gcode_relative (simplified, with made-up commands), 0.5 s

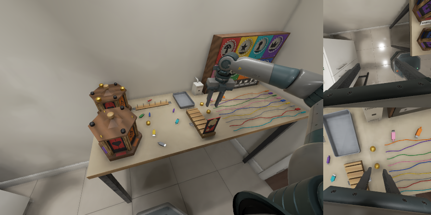R 559 -462 73, 0 0 -100, -34 -94 0, 42. L 458 535 296, 0 0 -100, 0 -100 0, 128. Base. Head -16 42. Camera 134 -23 527, 71 -20 -67, -27 -96 0

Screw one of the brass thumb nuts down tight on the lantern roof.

T1 G91 G1 X4.6 Y0.3 Z-34.4
